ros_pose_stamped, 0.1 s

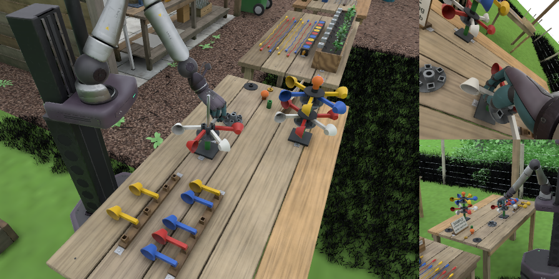R 498 118 128, 5 5 -100, 95 -30 3, 7, tips 14 36 124, 23 57 125, 6 58 124, -10 43 56, -22 42 51. Base. Camera 662 -798 827, -15 73 -66, 97 22 2
pose: {position: {x: 0.4981, y: 0.1183, z: 0.1278}, orientation: {x: -0.805, y: -0.592, z: -0.033, w: 0.006}}
gripper: {position: 0.0068}
thumb: {thumb_x: 0.0140, thumb_y: 0.0356, thumb_z: 0.1238}
index: {index_x: 0.0226, index_y: 0.0570, index_z: 0.1251}
middle: {middle_x: 0.0061, middle_y: 0.0579, middle_z: 0.1242}
ring: {ring_x: -0.0104, ring_y: 0.0426, ring_z: 0.0559}
little: {little_x: -0.0219, little_y: 0.0418, little_z: 0.0508}
base: {forward: 0.0000, left: 0.0000, turn_left: 0.000}

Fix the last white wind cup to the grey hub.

pose: {position: {x: 0.4983, y: 0.1180, z: 0.1271}, orientation: {x: -0.805, y: -0.592, z: -0.033, w: 0.006}}
gripper: {position: 0.0000}
thumb: {thumb_x: 0.0165, thumb_y: 0.0531, thumb_z: 0.1176}
index: {index_x: 0.0216, index_y: 0.0457, index_z: 0.1202}
middle: {middle_x: 0.0057, middle_y: 0.0518, middle_z: 0.1216}
ring: {ring_x: -0.0106, ring_y: 0.0429, ring_z: 0.0556}
little: {little_x: -0.0215, little_y: 0.0418, little_z: 0.0508}
